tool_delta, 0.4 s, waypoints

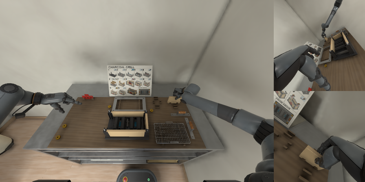R 340 606 525, 0 100 1, 0 -1 100, 8, tips 17 34 123, 25 58 124, 6 58 124, -13 40 61. L -402 464 327, 29 95 14, -86 32 -40, 71, tips 17 13 122, 29 -105 124, 6 -44 75, -13 -40 66. Base. Head 0 45. Camera 694, 0 71 71, 100 0 0

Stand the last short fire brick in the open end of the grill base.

R500500480500499499492t505532485i499482492m500483491r500501497 L500500500499500500499t500499500i500500500m500500500r500500500 B500500500 E500501
